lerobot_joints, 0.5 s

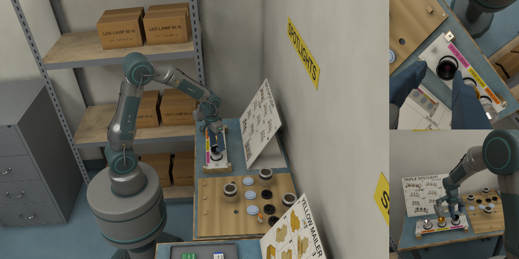R joints -21 17 119 0 45 -8, 445 156 108, -1 0 -100, -48 88 0, 57. Torso joints 101. Base. Camera 389 -1159 1183, -2 80 -60, 99 -5 -10
{"j1.pos": -20.5, "j2.pos": 16.6, "j3.pos": 119.0, "j4.pos": 0.0, "j5.pos": 45.0, "j6.pos": -8.3, "grip.pos": 63, "t1.pos": 101.4, "forward.pos": 0.0, "left.pos": 0.0, "turn_left.pos": 0.0}

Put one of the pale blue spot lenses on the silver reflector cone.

{"j1.pos": -9.2, "j2.pos": 19.5, "j3.pos": 112.4, "j4.pos": 1.2, "j5.pos": 50.6, "j6.pos": -56.8, "grip.pos": 67, "t1.pos": 101.3, "forward.pos": 0.0, "left.pos": -0.2, "turn_left.pos": 0.0}
